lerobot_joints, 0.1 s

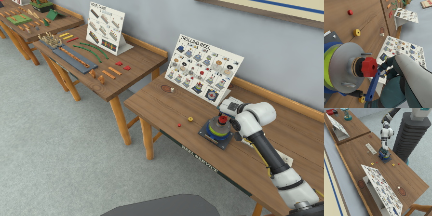R joints -4 39 110 31 -54 -37, 477 -415 971, 37 -44 -82, 76 65 0, 52, tips 15 1 124, 15 92 125, 6 45 63, -10 43 56, -22 42 51. Torso joints 455. Base. Camera 67 -19 1554, 64 -11 -76, -18 -98 0
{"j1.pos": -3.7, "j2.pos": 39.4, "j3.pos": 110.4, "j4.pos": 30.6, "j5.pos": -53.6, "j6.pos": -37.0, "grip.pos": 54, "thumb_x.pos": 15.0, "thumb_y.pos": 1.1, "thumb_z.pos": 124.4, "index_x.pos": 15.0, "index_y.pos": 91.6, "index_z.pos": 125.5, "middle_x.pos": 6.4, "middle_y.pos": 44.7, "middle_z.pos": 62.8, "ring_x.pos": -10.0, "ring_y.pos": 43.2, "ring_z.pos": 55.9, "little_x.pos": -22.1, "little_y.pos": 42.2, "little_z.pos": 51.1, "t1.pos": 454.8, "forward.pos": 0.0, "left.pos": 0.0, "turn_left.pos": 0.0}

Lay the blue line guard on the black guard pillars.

{"j1.pos": -3.9, "j2.pos": 39.0, "j3.pos": 110.2, "j4.pos": 30.4, "j5.pos": -53.4, "j6.pos": -37.3, "grip.pos": 38, "thumb_x.pos": 15.7, "thumb_y.pos": 10.0, "thumb_z.pos": 125.5, "index_x.pos": 15.6, "index_y.pos": 82.4, "index_z.pos": 126.6, "middle_x.pos": 6.4, "middle_y.pos": 44.7, "middle_z.pos": 62.7, "ring_x.pos": -10.1, "ring_y.pos": 43.5, "ring_z.pos": 55.8, "little_x.pos": -21.8, "little_y.pos": 42.3, "little_z.pos": 51.1, "t1.pos": 454.8, "forward.pos": 0.0, "left.pos": 0.2, "turn_left.pos": 0.0}
